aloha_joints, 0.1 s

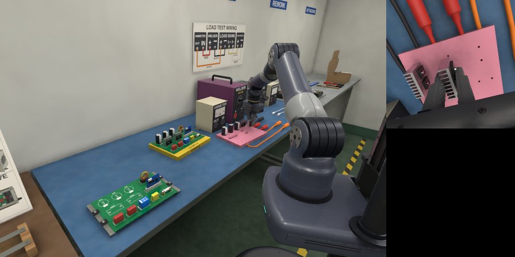R joints 77 64 51 0 65 50, 202 -593 64, 0 -1 -100, -80 60 -1, 18. Torso joints 493. Base. Camera 285 620 540, 19 -89 -41, -98 -21 1
[1.336, 1.113, 0.888, 0.000, 1.127, 0.877, 0.16, 0.493, 0.000, 0.000, 0.000]

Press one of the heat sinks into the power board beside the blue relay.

[1.325, 1.028, 0.909, 0.000, 1.193, 0.888, 0.00, 0.493, 0.000, 0.000, 0.000]
